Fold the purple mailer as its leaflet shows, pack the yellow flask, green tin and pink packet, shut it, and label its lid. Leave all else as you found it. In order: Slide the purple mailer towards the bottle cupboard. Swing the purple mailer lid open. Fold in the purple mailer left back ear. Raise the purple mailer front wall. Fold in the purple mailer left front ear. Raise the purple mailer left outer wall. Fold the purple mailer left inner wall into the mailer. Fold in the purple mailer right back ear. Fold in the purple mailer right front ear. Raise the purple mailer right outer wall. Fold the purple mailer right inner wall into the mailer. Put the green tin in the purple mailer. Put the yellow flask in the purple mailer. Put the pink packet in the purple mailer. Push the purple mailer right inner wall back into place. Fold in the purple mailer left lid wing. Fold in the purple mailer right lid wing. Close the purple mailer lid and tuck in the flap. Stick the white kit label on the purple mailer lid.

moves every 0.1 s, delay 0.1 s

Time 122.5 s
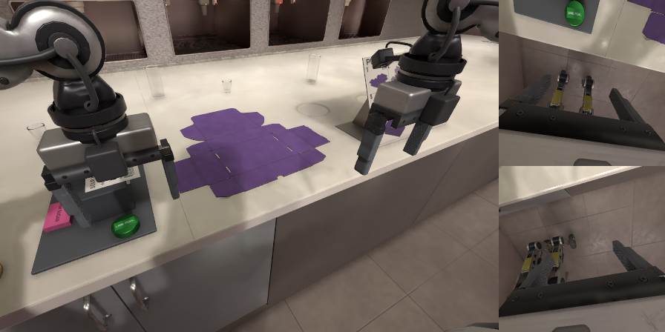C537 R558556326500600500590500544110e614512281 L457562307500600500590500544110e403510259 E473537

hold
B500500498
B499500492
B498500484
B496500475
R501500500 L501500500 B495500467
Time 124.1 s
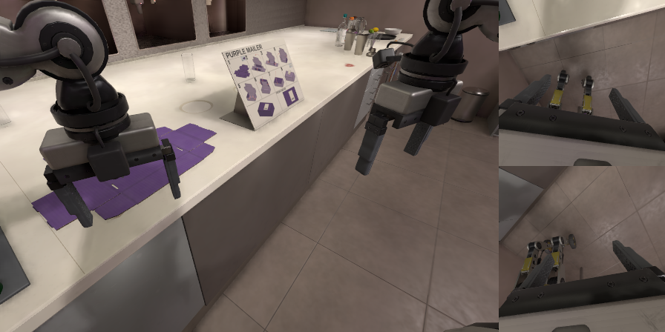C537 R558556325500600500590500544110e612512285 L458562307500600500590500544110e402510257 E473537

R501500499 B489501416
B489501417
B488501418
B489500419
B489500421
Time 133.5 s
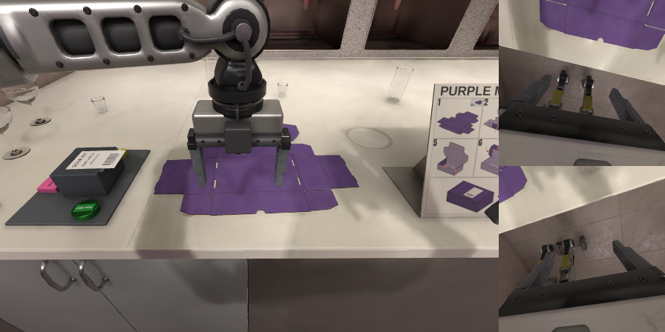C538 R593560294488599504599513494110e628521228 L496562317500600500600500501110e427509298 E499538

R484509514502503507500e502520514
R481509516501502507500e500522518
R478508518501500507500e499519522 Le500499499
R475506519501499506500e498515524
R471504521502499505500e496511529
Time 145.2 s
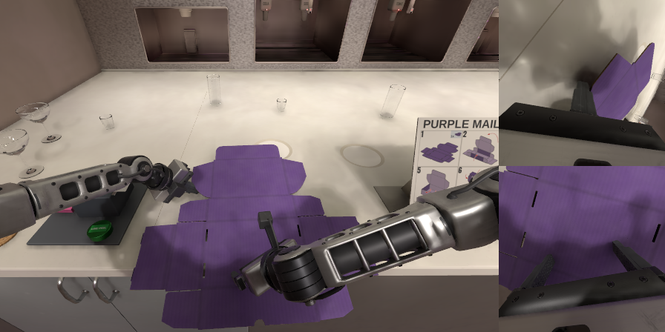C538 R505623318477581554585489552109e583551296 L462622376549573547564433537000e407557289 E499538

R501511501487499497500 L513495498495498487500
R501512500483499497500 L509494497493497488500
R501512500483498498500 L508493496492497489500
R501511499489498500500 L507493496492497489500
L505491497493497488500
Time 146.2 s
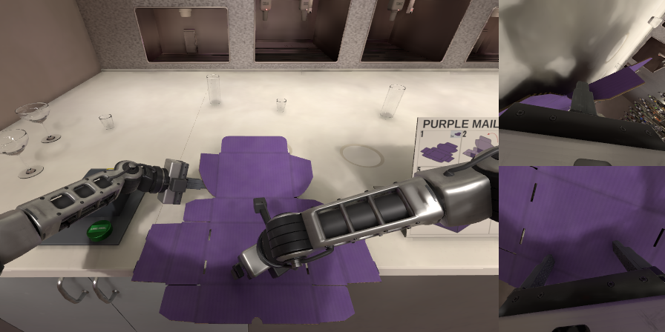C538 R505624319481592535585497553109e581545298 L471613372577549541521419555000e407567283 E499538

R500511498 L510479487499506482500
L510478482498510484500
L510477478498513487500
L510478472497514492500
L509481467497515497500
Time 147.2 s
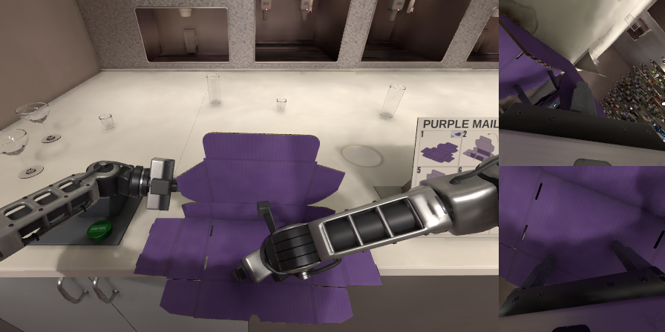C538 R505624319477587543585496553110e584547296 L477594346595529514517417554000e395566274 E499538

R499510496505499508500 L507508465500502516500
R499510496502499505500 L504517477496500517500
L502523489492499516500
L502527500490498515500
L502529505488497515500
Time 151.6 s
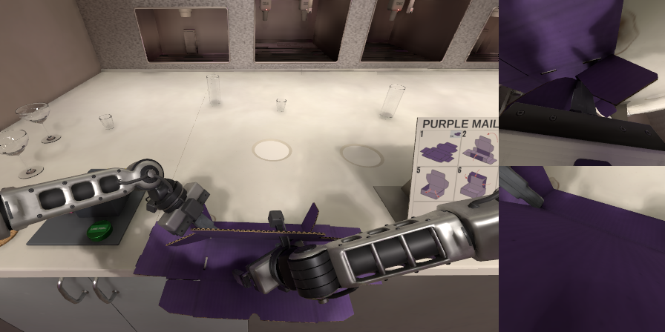C538 R505624319467578552585500553109e589553292 L481617332560580493544474586000e400555285 E499538

hold
hold
hold
hold
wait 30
L503504501501507499500
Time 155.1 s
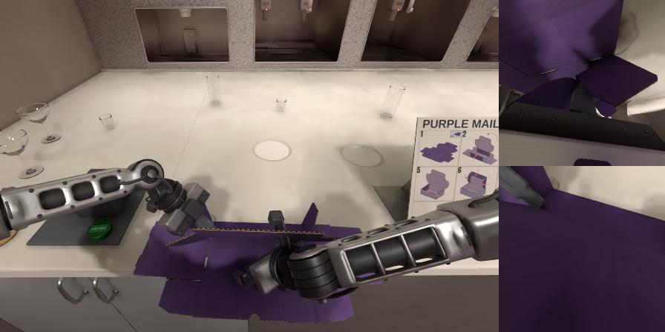C538 R505624319467579552584500553109e589553292 L481617332560580493544474586000e400555285 E499538

L506497509504512497500
L508491516507513496500
L508489518508513495500
L505488517510510492500
L502489515512507490500e498501498
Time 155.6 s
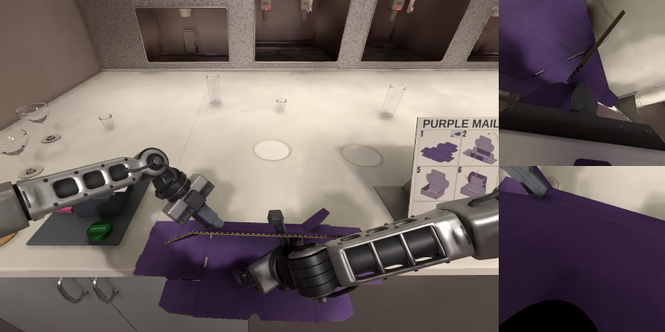C538 R505624319467579552585500553109e589552292 L483613337562577489557465574000e405556288 E499538

L500489513514506490500
L500487513514506489500
L499486512512505488500
L497485511509503487500
L497484510505501484500
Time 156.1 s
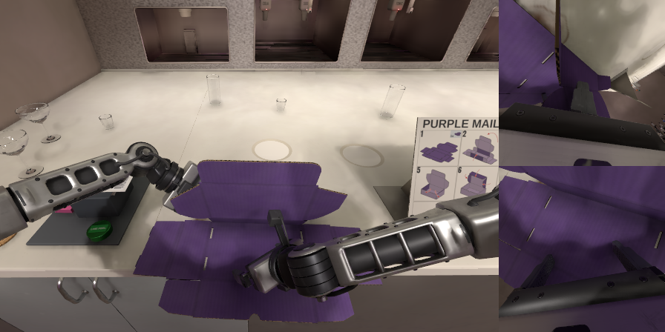C538 R505624319468579552585500553109e589552292 L484606344576565497555438556000e403558286 E499538

L496483509502500482500
L495482509501500482500
L495482510501500482500
L495486515500499483500
L494492522498498485500
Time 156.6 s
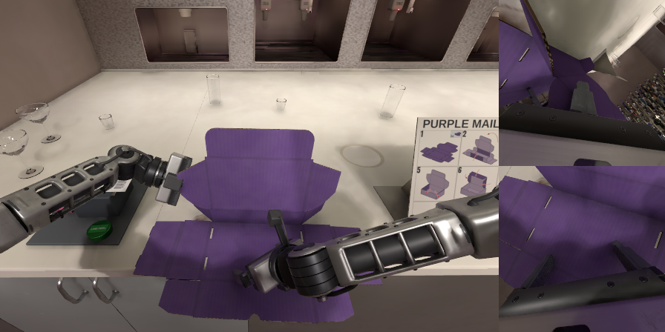C538 R505624319468579551585500553109e589552292 L482596349592539500533421552000e404564283 E499538

L490502532498494489500
R499508497 L483510536499490495500
R499498497 L471509526501492506500
R500486498498500499496 L461505514503496515500
R502479502496505499500 L458505507503499518500
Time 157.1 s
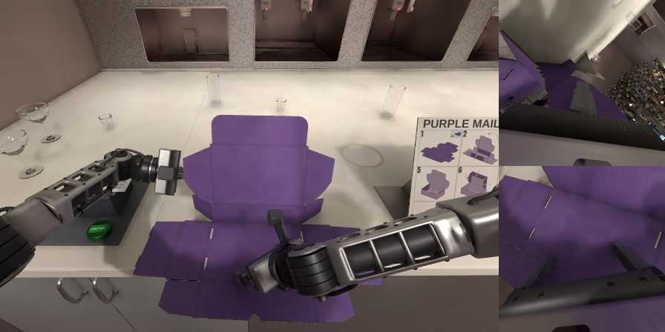C538 R505623318468580550584500554110e589552292 L474597362596527509518419555000e413565288 E499538

R504481505493510498494 L464507505503500519500
R506490508491514497500 L477513506503501519500
R507497508491515497495 L489520504503502519500
R506500508491515497500e490495506 L499525503503503519500
R507501508490516497494e490494506 L504527502502503519500
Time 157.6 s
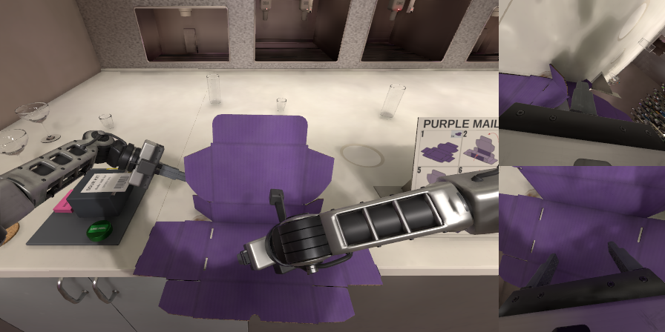C538 R507616320480587545593502537094e587546295 L458603366582557511545426550000e409557289 E499538

R506500508490516497500 L506528503502502519500
R506500508490516497492 L507527502503502517500
R506501508490515498500 L511523498502502510500
R507502508489514498500 L514519493501502501500
R505506510487511498500 L515511490500501491500
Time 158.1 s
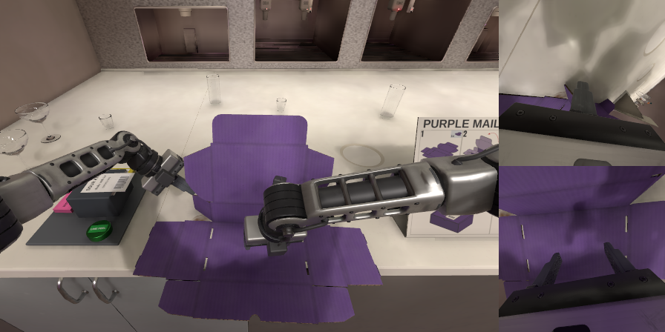C538 R511616325496595531600502508080e582544297 L462616366562578511567440544000e413557292 E499538

R504511511485508498500 L514503489500500485500
R503517511483504499500 L507499493500500489500
R502522509483501500500 L503499497
R501523505489500501500
R500520501
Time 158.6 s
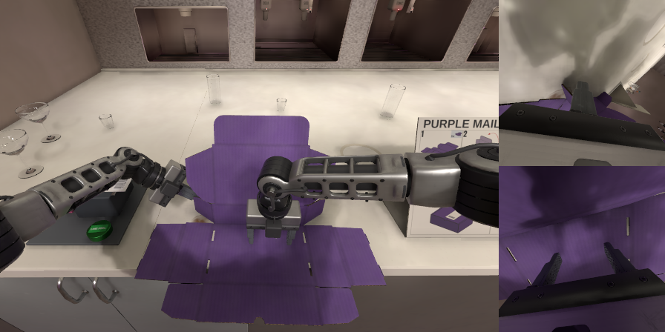C538 R513623330501600503600500495080e575548299 L467619363573568510558431544000e412562289 E499538

R500514499
hold
R500514499
L500502501
hold
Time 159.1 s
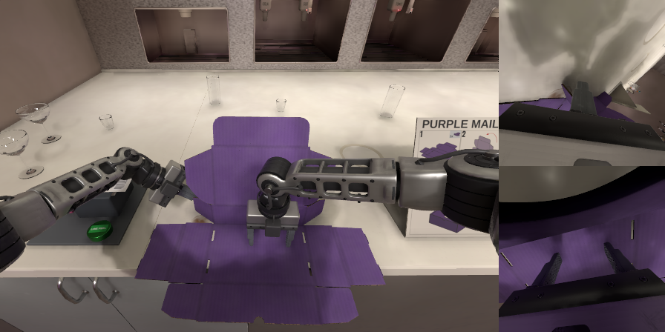C538 R513625331500600500600500495080e574549300 L467619363573568510558431543000e412562290 E499538

R500514499500500500500
L500502502
L500503502
hold
L500502502
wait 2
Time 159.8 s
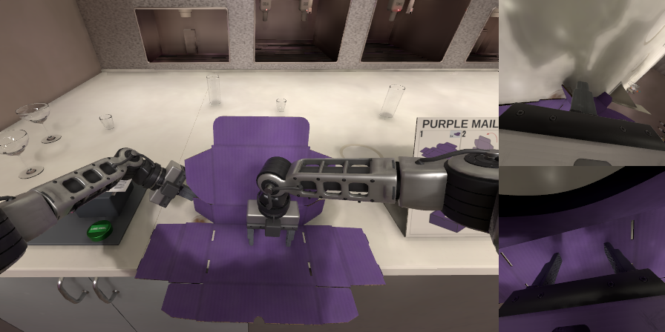C538 R513625331500600501600500495080e574549300 L467619363573568510558431543000e413562290 E499538

L502498491500499497500
L504495480500498495500
L499497473e468500479
L495501471500501499500
L497501471503503501500
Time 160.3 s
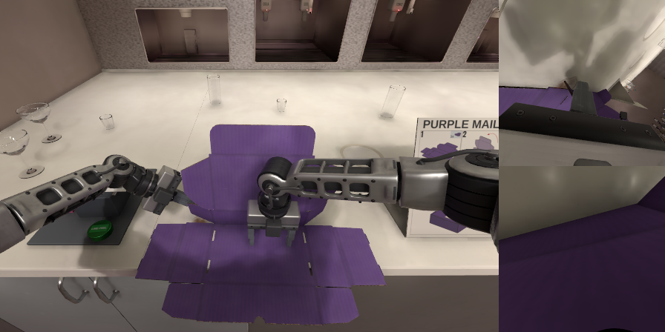C538 R513625331500600501600500495080e574549299 L465618355575565513554429544000e404563284 E499538

L500500471506504504500
L502502473509503509500
L506502474510502512500
L511505474510503513500
R501515501 L515507475509504514500
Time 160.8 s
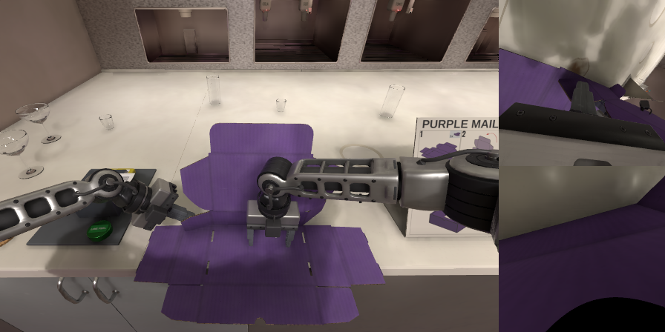C538 R513625331499600500600501497080e574549299 L465616343566572522566431530000e390558274 E499538

L521507477508506514500
L525507482508506513500
R501501501500499500500 L497500507497499497500
R500501501500499501500
hold
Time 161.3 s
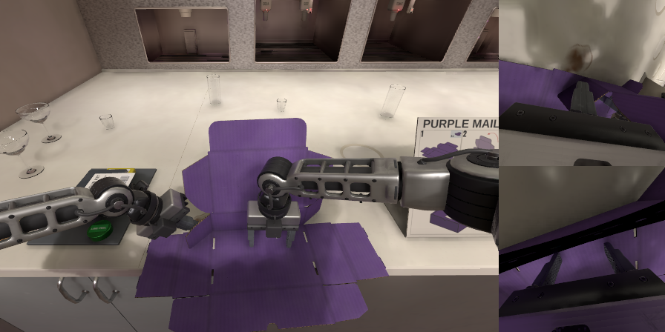C538 R513625330500600499600500498080e574549299 L466616339557577528574437523000e388554273 E499538

hold
R500501500
R500503500 L499501501499499498500
R500510500 L496503500495496493500
R500515500 L494506499491494489500
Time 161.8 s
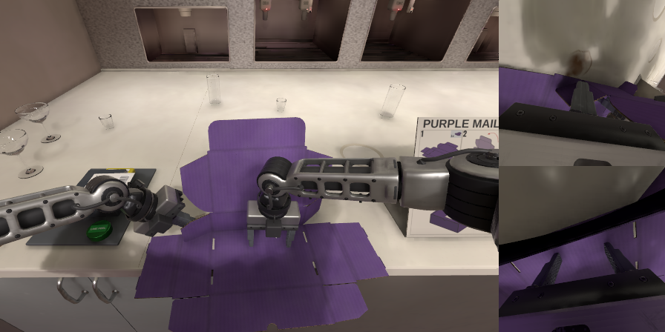C538 R513625330500600500600500497080e574549299 L466616339560576526572435525000e388554273 E499538

L494507499489493488500
R500516500 L495508501489493488500
L495507501490493487500
L496506499491495489500
L498504496496498495500
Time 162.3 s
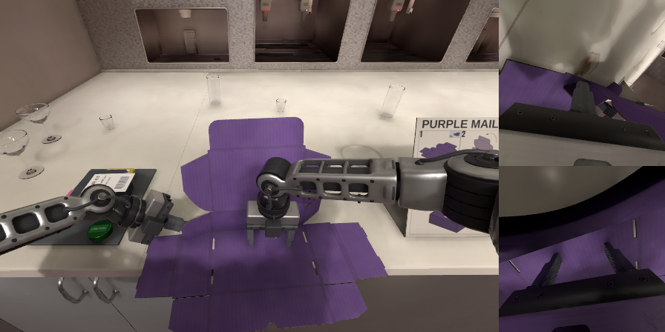C538 R513625331500600500600500497080e574549300 L463619338573565521551428546000e387560270 E499538

L503502493501501501500
L504500492504502504500
L504499492505501506500
L505498492506501509500
L508498491508502512500
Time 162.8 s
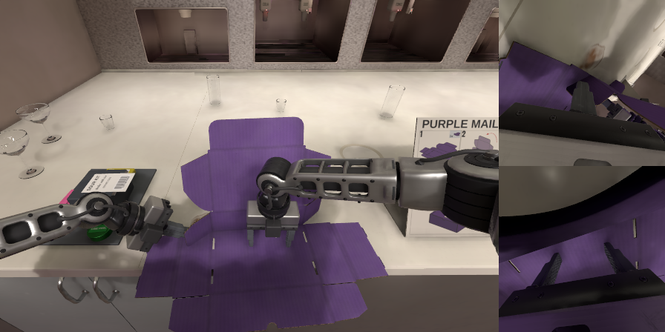C538 R513625331500600500600500497080e574549300 L465619334570568524555428542000e385559267 E499538

L510498491509503514500
L513498491509503515500
L515498492509503515500
L516498495509503515500
L517499499509504515500
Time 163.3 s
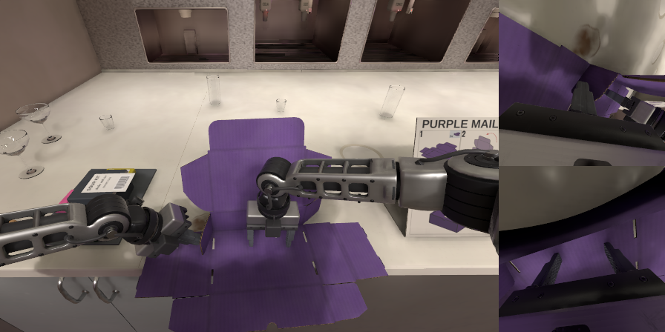C538 R513625331500600500600500497080e574549300 L471617328552579533575439527000e385553271 E499538

L518498503510505515500
L517498505510505515500
L517498508509504514500
L519499513509503511500
L520500518508502507500
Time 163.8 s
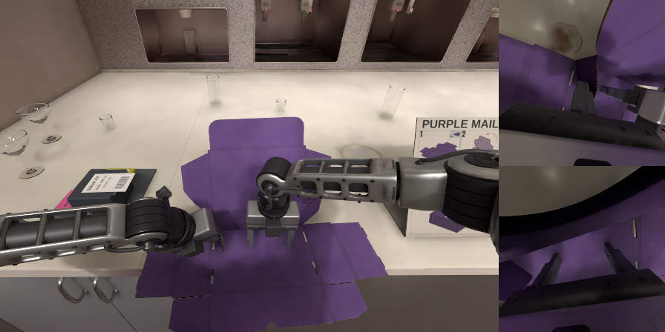C538 R513625331500600500600500497080e574549300 L481616330533583545590458511000e395556280 E499538

L519502522504501504500
L515504523502501502500
L508503515
L502502506
hold
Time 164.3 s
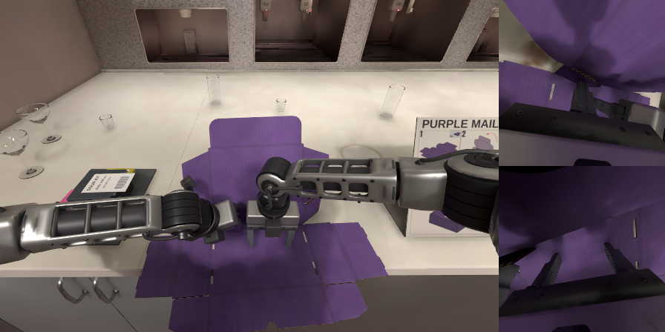C538 R513625331500600500600500497080e574549300 L488616338529582550593463507000e405559287 E499538

hold
hold
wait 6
L496501497499500499500
L484500482497500499500
L473500472495500497500
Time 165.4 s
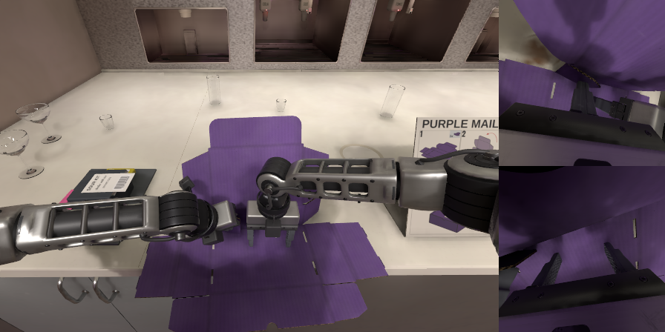C538 R513625331500600500600500497080e574549300 L487616336530582549592462507000e404558287 E499538

L472502479492498492500
L475503489491496488500
L475501490491497488500
L474497482494500492500
L476491470499506500500
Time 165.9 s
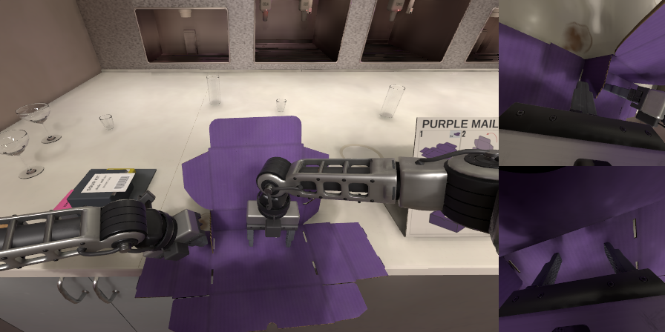C538 R513625331500600500600500497080e574549300 L472615326541582540585450516000e388555274 E499538

L481488466503509505500
L490492480503507504500
hold
hold
hold
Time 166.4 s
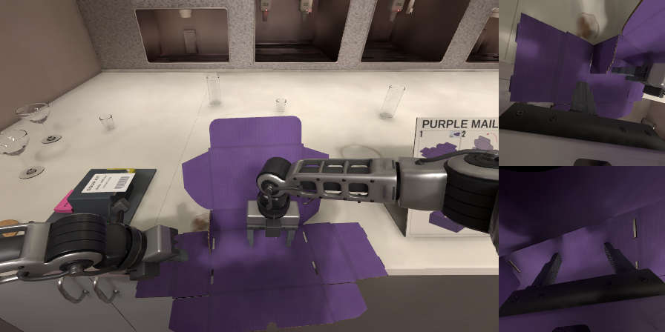C538 R513625331500600500600500497080e574549300 L466611315542582538588452506000e380549263 E499538

hold
hold
L499501503
L498501503
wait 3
L511507481498501495500
